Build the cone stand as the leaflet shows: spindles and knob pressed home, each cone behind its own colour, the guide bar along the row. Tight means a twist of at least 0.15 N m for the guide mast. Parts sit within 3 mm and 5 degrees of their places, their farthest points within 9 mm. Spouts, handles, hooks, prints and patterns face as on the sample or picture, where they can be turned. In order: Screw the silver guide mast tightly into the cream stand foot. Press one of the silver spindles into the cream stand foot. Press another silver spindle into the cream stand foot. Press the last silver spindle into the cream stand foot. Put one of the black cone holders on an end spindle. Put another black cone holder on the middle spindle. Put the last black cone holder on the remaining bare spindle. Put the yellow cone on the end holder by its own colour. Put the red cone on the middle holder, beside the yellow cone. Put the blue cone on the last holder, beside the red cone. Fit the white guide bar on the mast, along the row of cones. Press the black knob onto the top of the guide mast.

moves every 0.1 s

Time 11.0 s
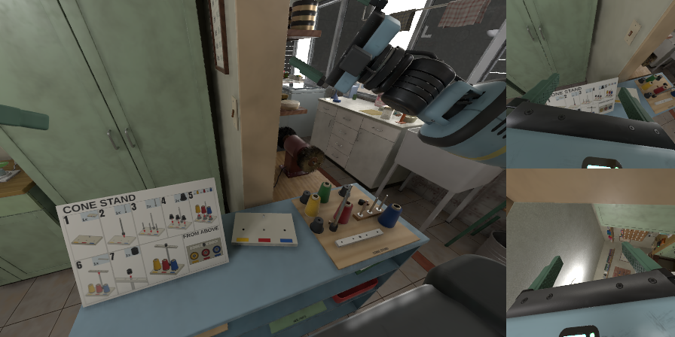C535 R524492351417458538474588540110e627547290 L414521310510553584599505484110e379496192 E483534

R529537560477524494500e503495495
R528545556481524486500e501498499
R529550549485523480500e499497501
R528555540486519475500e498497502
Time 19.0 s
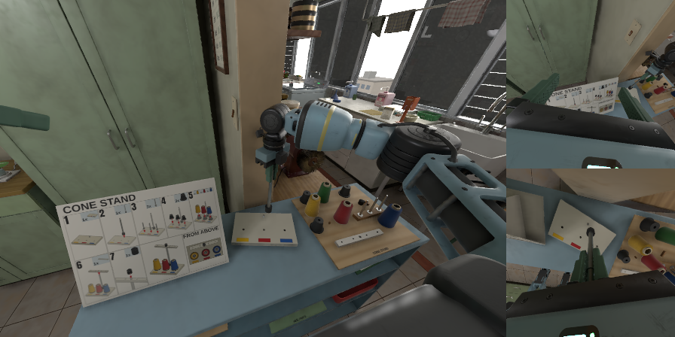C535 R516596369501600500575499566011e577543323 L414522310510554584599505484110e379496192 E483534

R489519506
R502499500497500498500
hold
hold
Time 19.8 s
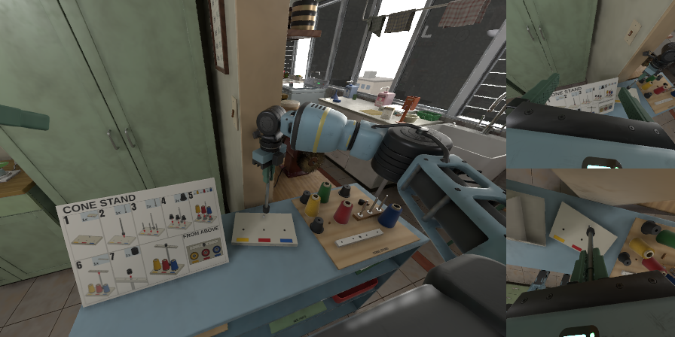C535 R515597369501600501575499566011e577544323 L414522310510554584599505484110e379496192 E483534

R504501487500507500500
R502501493500509500500
R500502498500510500500
R499502500500511500500
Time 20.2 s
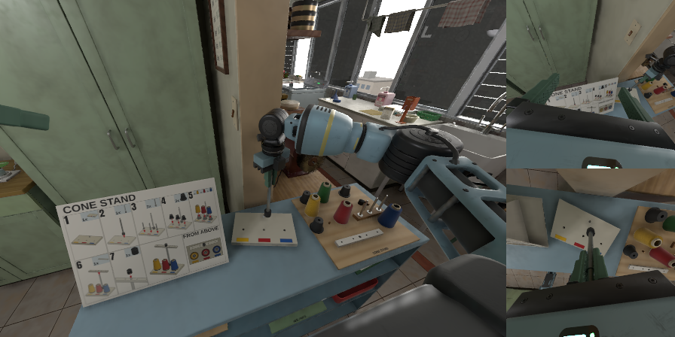C535 R516598364501600501583498556011e580544322 L414522310510554584599505484110e379496192 E483534

R499501500500511500500
R499501500500511500500
R499502500500511500500
R499502500500511500500
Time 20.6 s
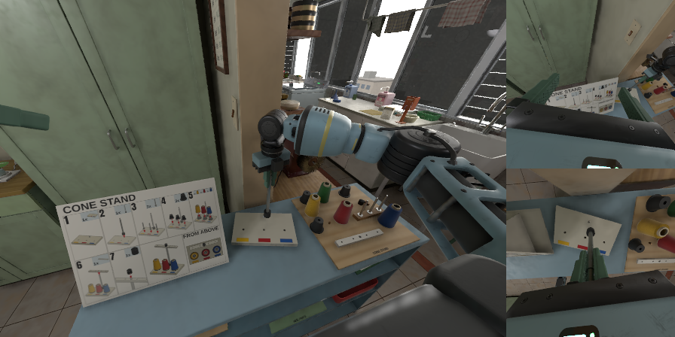C535 R515598364502600501591498541011e579545322 L414522310510554584599505484110e379496192 E483534

R499501500500511500500
R499501500499511500500e499497500
R500502500499511500500
R500502500500511500500
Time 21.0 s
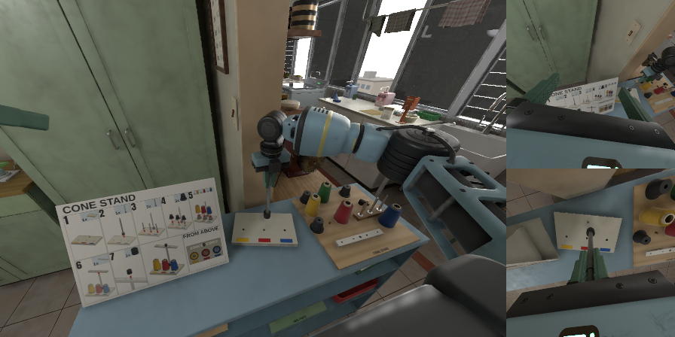C535 R515599364502600500597498525011e579544322 L414522310510554584599505484110e379496192 E483534

R499501500500511500500
R499501500500510500500
R499501500500510500500
R499502501500511500500
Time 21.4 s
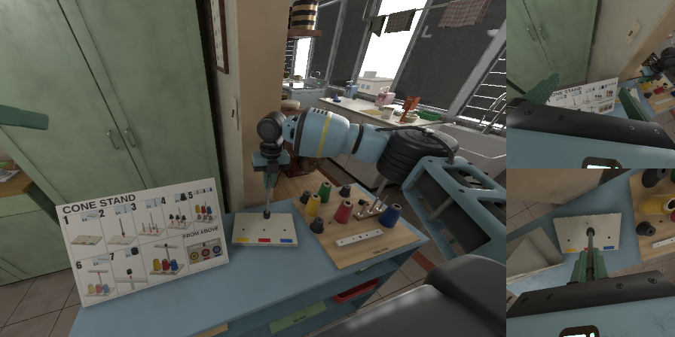C535 R515600364502600500599498511011e579545322 L414521310510554584599505484110e379496192 E483534

R499502502500511500500
R499502502500510500500
R498502502500509500500
R498502503500509500500
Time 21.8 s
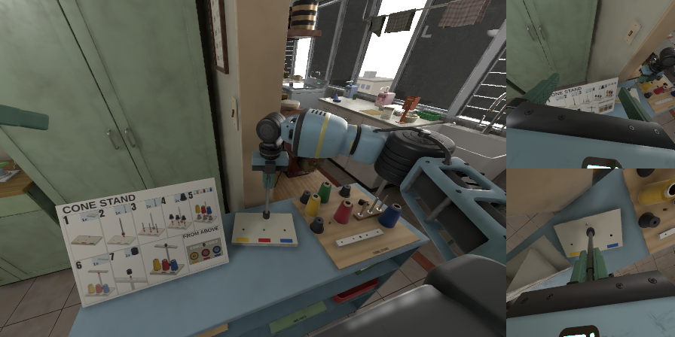C535 R514601365502600500600498495011e578545323 L414521310510554584599505484110e379496192 E483534

R499502504500509500500
R499502505500509500500
R499502505500509500500
R498501505500509500500
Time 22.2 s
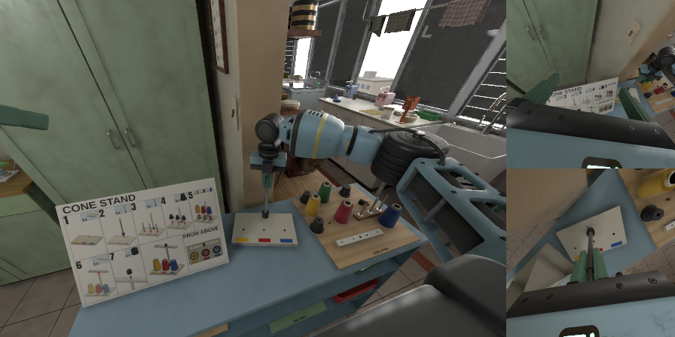C535 R514602367502600500598498479011e576546323 L414521310510554584599505484110e379496192 E483534

R498501505500508500500e496497500
R498502504500508500500
R499502504500509500500
R499503504500509500500
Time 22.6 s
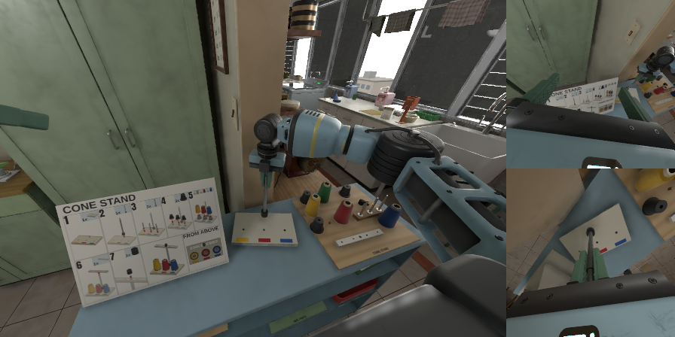C535 R513603369502600500595498468011e574546324 L414521310510553584599505484110e379496192 E483534

R499502505500508500500
R499501504500507500500
R499500502500505500500
hold
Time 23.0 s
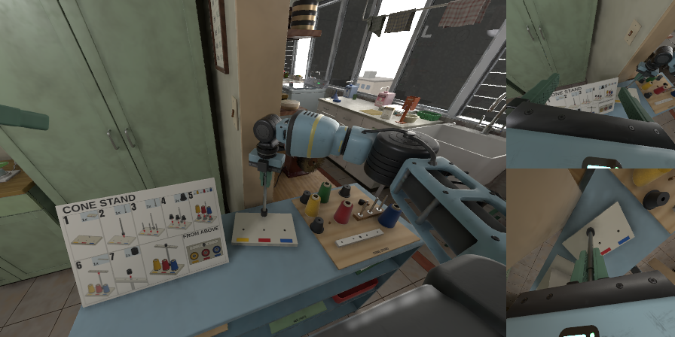C535 R513603370502600499590498457011e573546324 L414522310510554584599505484110e379496192 E483534

hold
R499504500
R499508501
R500510501
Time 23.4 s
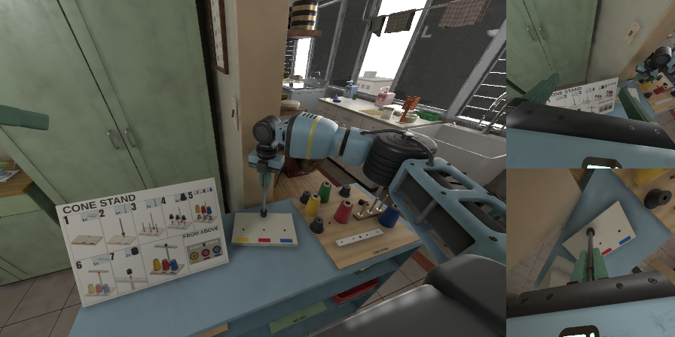C535 R512605371502600499590498456011e572547324 L414522310510554584599505484110e379496192 E483534

R500509500
R500506500
R499505501500500500500
hold
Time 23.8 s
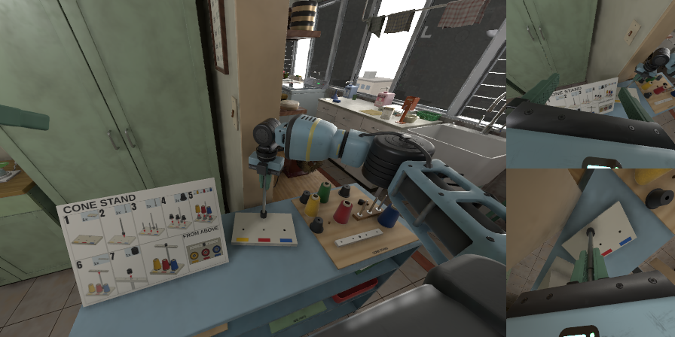C535 R513607371501600500590499456011e572548324 L414522310510553584599505484110e379496193 E483534

hold
R499505501500522500504
R499505501500544500500e500499500
R499505501500551500500e500498500
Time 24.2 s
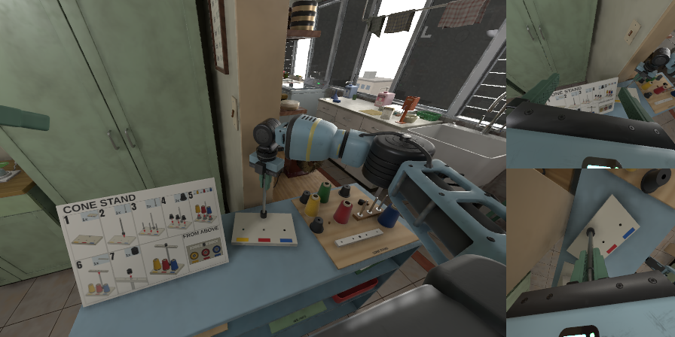C535 R513607371501600500572499430011e572548324 L414522310510554584599505484110e378496193 E483534

R499505501500552500500e500499500
R499505501500553500500
R499505501500553500500
R499505501500553500500
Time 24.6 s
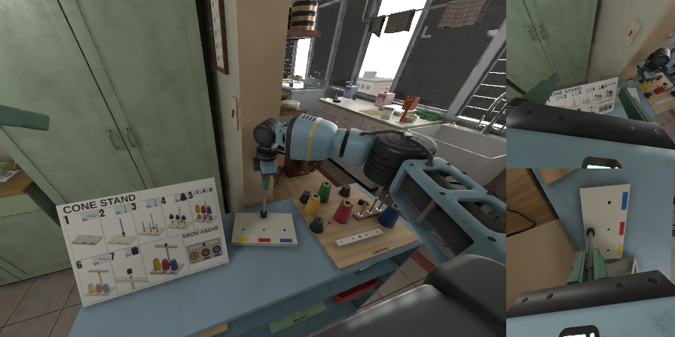C535 R513607371501600500501500400011e572547324 L414522310510554584599505484110e378496193 E483534

R499505501500553500500e499498500
R499504501500553500500e499497500
R499504501500552500500e499499500
R499504501500552500500e499500500
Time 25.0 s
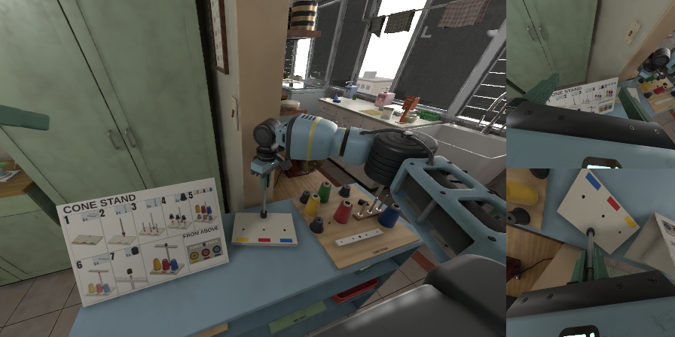C535 R513607371501600500430501429011e572546324 L414522310510553584599505484110e378496193 E483534

R499504501500553500500e499500500
R499504501499553500500e499500500
R499504502499553500500e499500500
R499504501500553500500e499500500
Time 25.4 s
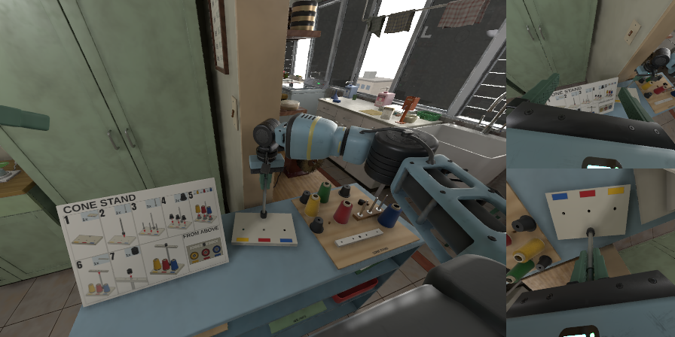C535 R513607371502600500401502490011e572545324 L414522310510554584599505484110e379496193 E483534

R499504501500553500500e499499500
R499504502499553501500e499499500
R499504501500553501500e499500501
R499504501500553500500
